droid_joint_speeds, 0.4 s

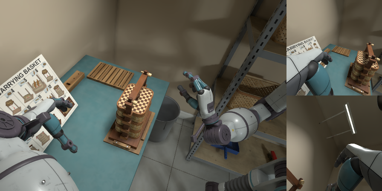R joints -1 30 -41 131 -117 -79 82, 430 -202 300, 80 -60 6, -1 8 100, 38, tips 21 18 153, 22 98 154, 9 55 93. L joints 75 39 -57 74 110 -75 -17, 742 134 256, -47 -35 -81, -61 80 0, 119, tips 21 26 145, 30 -142 146, 5 -143 148. Torso joints 541. Base. Camera 487 456 795, 10 -71 -69, -95 -28 15

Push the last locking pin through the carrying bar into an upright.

done
